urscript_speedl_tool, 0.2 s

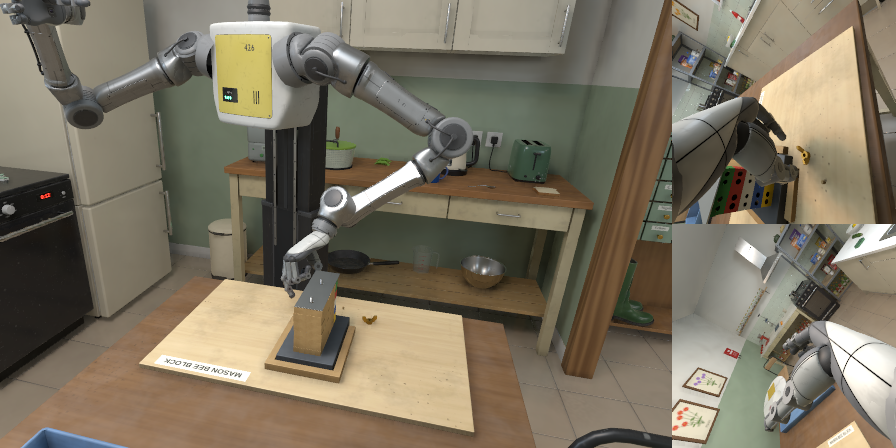R -572 -104 929, 80 3 -60, -60 18 -78, 104, tips 9 -10 133, 25 112 135, 7 113 135, -11 113 131. L -59 519 914, 13 95 -28, 91 0 42, 29, tips 13 -20 134, 16 -82 136, 7 -47 80, -11 -43 71. Camera 1370, 1 35 94, 100 -4 0

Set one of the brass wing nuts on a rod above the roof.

speedl(in_tool([0.000, 0.000, 0.000, 0.00, 0.00, 0.00]), a=5) # right
rq_move(0) # right
set_thumb([0.000, 0.000, 0.000]) # right
set_index([0.000, 0.000, 0.000]) # right
set_middle([0.000, 0.000, 0.000]) # right
set_ring([0.000, 0.000, 0.000]) # right
speedl(in_tool([0.018, 0.000, 0.071, 0.00, 0.00, 0.00]), a=5) # left
rq_move(185) # left
set_thumb([0.000, 0.000, 0.000]) # left
set_index([0.000, 0.000, 0.000]) # left
set_middle([0.000, 0.000, 0.000]) # left
set_ring([0.000, 0.000, 0.000]) # left
